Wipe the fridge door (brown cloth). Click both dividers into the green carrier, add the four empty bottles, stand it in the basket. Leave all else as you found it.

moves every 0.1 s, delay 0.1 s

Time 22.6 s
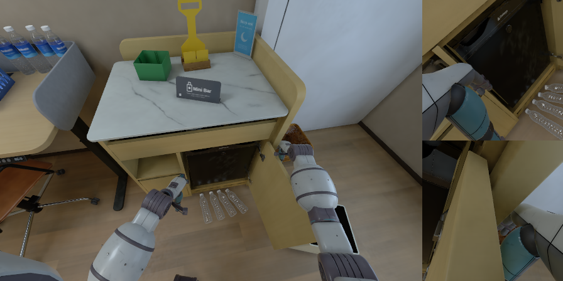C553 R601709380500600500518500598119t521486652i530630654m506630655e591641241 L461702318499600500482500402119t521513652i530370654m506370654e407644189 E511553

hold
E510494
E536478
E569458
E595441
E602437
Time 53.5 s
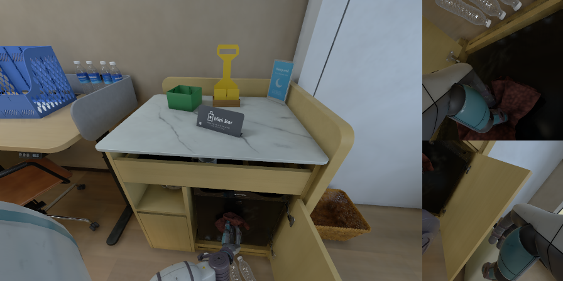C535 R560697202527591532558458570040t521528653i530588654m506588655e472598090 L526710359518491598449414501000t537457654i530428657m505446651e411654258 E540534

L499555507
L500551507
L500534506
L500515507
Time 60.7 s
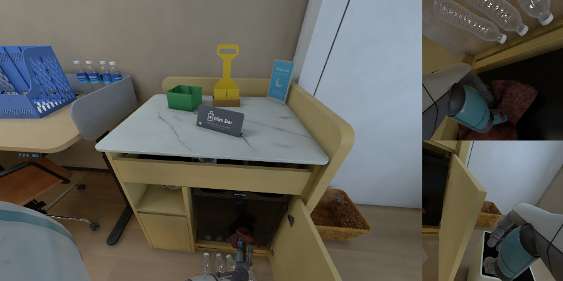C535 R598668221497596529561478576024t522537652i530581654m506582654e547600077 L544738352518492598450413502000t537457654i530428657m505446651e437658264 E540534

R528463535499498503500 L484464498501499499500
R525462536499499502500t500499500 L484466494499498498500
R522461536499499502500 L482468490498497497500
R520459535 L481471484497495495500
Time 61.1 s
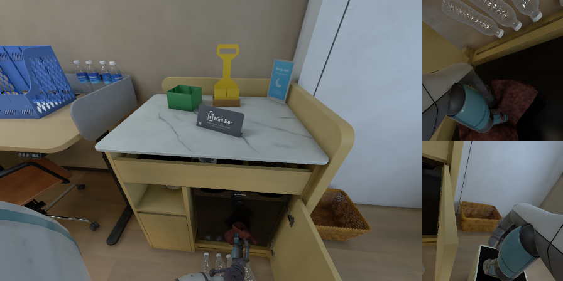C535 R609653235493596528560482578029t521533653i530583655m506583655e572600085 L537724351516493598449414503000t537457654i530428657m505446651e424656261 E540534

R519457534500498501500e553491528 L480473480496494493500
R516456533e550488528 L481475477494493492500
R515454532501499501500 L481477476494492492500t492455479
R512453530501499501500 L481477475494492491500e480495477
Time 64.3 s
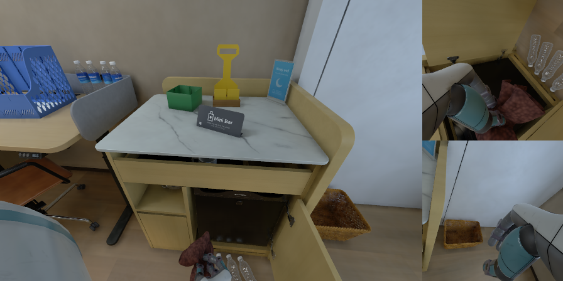C535 R621536295500600500564500577030t521533653i530583655m506583655e644557198 L494665303464559573407468481001t530459655i531430657m505445652e389640216 E540534

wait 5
B500500502
B503503511
B507508526
B511514544
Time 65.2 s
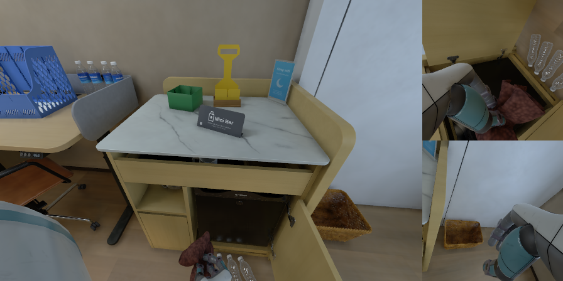C534 R621536295500600500564500577030t521533653i530583655m506583655e644557199 L494665303464559573407468481001t530459655i531430657m505445652e388640216 E540534

B514519559
R499500503 B516522568
B516523571
B515522568
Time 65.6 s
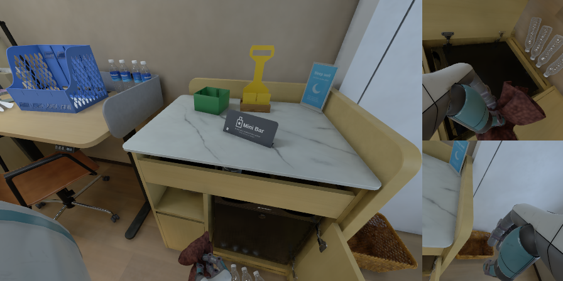C535 R621536295499600500564500577030t521533653i530583655m506583655e644557198 L494665303464559573407468481001t529460655i531430657m505445652e388640216 E540534

L500500499500499500500 B514519560
B511514547
B507508529
L500499499 B502503512
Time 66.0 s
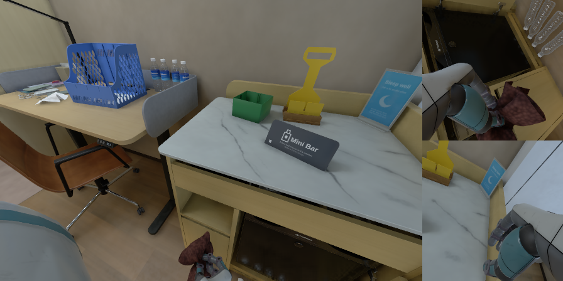C535 R621536295500600499564501577030t521533653i530583655m506583655e644557198 L494666303464559572407468481001t529460655i531431657m505445652e389640215 E540534

hold
hold
hold
hold
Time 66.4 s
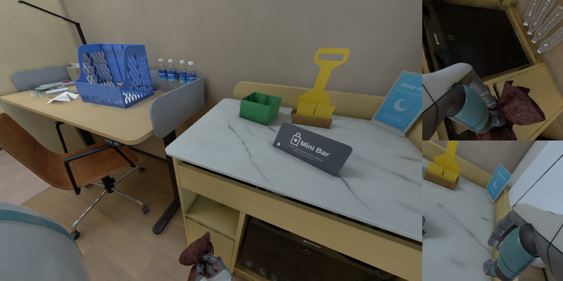C535 R621535295500600500564500576030t521533653i530583655m506583655e644557199 L494666303464559572407468481001t528460655i531431657m505445652e388640216 E540534

hold
hold
hold
hold
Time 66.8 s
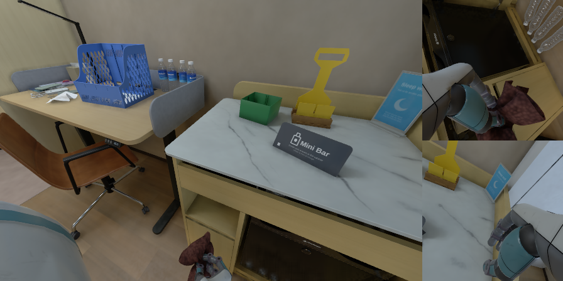C535 R621536295500600500564500577030t521533653i530583655m506583655e644557198 L494666303464559572407468481002t528460655i531431657m505445652e388640216 E540534

hold
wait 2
L486509521496493499500
L471518542492486499500
L460521554489482498500
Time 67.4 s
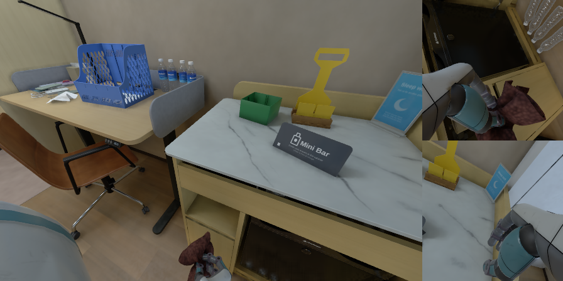C535 R621536295500600500564500577030t521533653i530583655m506583655e644557199 L492667305463560570408468479002t528460655i531431657m505445652e389641217 E540534

L457517552489482496500
L453509549490482495500
L449502546491483494500
L445493541491484493500
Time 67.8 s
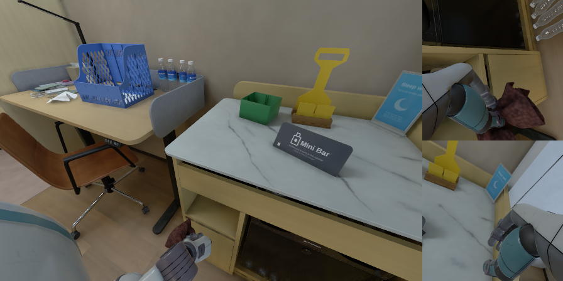C535 R621536295500600500564500577030t521533653i530583655m506583655e644557198 L474674325451571550413468462002t527460655i531431657m505445651e388643225 E540534

L443486537492485492500
L442478531493486492500
L442472527493488492500
L444466523494490492500e477485509
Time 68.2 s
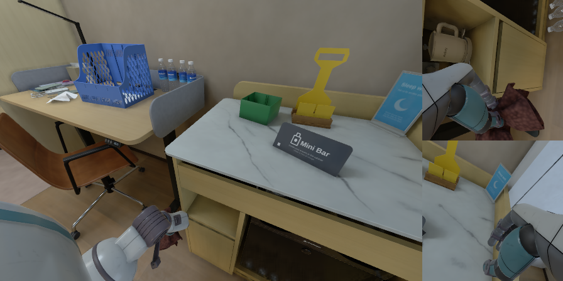C535 R621536295500600500564500577030t521533653i530583655m506583655e644557198 L451670340452582531419472448002t526460655i531431657m505445652e381639232 E540534

L445462520495491492500t502451477e479485507
L447458517496491493500e480486507
L448455515496492494500e480486511
L451453513496493494500e481486513
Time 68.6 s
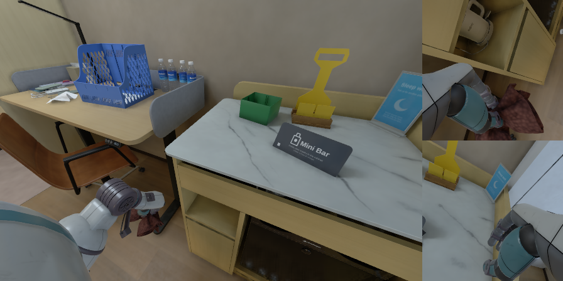C535 R621536295500600500564500577030t521533653i530583655m506583655e644557198 L429655347459589519423478440002t525460655i531431657m505444652e371633235 E540534

L453451512497494495500e482485516
L455450512497494496500e482485519
L456448512497495497500e482485523
L458446511498495497500e482484526
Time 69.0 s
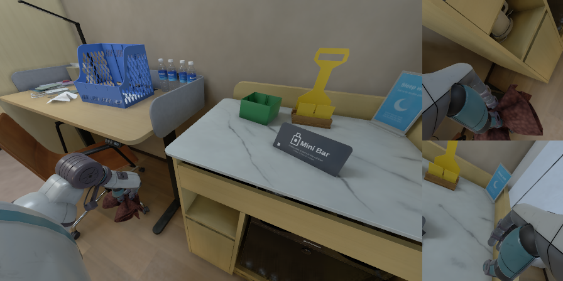C535 R621536295500600500564500577030t521533653i530583655m506583655e644557198 L410636352466593513426482435002t524460655i531431657m505444652e364627240 E540534

L460445512498495498500e481482529
L462445513498496498500
L463444514499496499500e470462528
L465444516499496500500e468457527
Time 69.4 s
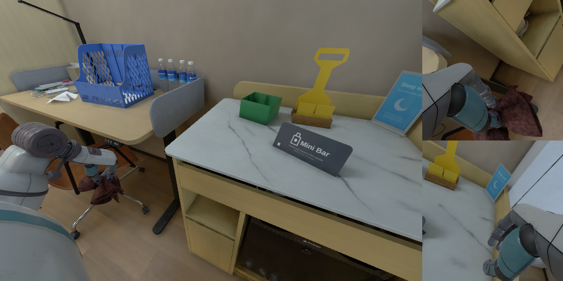C535 R621535295500600500564500577030t521533653i530583655m506583655e644557198 L394613356470595509429484432002t524460655i531431657m504443652e357620251 E540534

L467443518499495501500
L469443521500495500500
L471444524501495500500
L472445529501495500500
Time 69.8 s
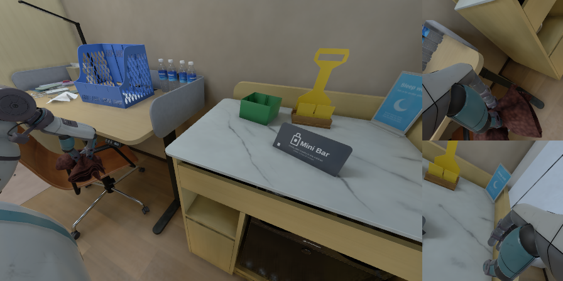C535 R621536295500600500564500577030t521533653i530583655m506583655e644557198 L381590363471595507432484428002t524460655i531432657m504443652e347605263 E540534

L473447533501495501500
L474451539501494500500
L475455544501493499500
L476460549501492498500
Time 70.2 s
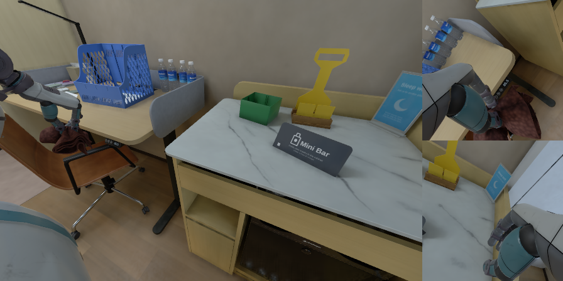C535 R621536295500600500564500577030t521533653i530583655m506583655e644557198 L370569376471596507437486424002t523460655i531432657m504443652e343591280 E540534

L477464554501492497500
L478471558501492496500
L478476561501492495500
L479482564501491494500
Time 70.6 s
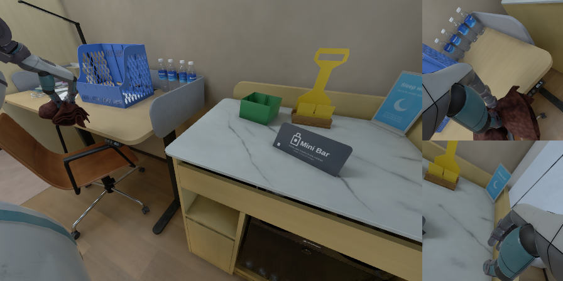C535 R621536295500600500564500577030t521533653i530583655m506583655e644557198 L360553397476597504444490418002t522460655i531432657m504442653e343575297 E540534

L479485565501491493500
L480490566501491493500
L480492566501491492500
L481495565501491492500
